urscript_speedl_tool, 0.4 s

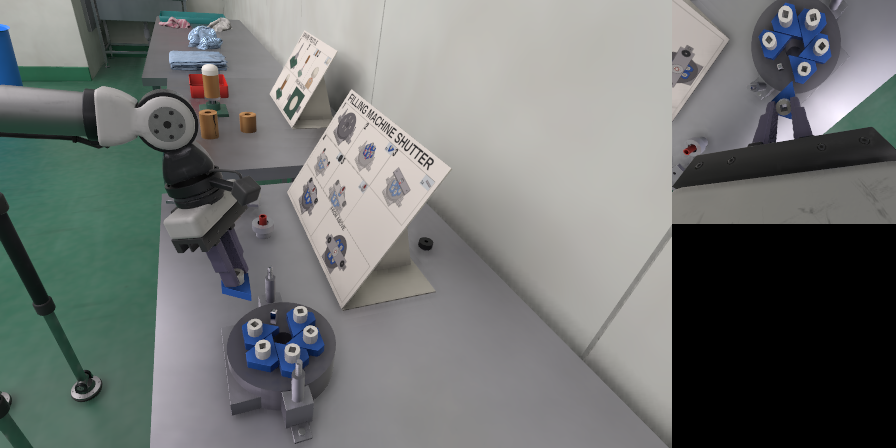R -115 378 420, 31 95 -8, -25 0 -97, 19. Base. Camera 503, 5 56 83, 100 -8 0

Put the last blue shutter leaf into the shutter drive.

speedl(in_tool([0.108, 0.006, 0.080, 0.04, 0.01, -0.11]), a=5)
rq_move(254)
set_base([0.000, 0.000, 0.000])
